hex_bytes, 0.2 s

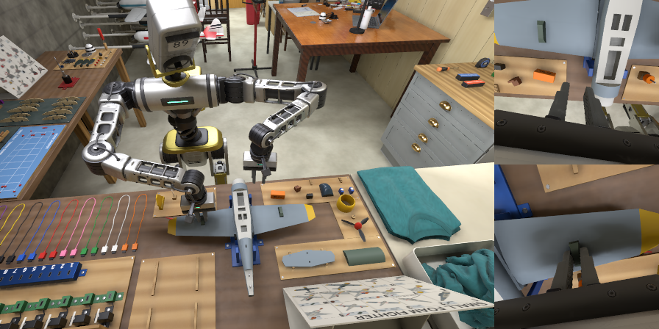R -164 772 462, 1 100 0, -99 1 -12, 13. L 44 673 563, 0 100 0, -100 0 6, 24. Base. Camera 851, 0 72 69, 100 0 0

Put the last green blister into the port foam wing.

800800800800800800C88800800800800800800C92800800800
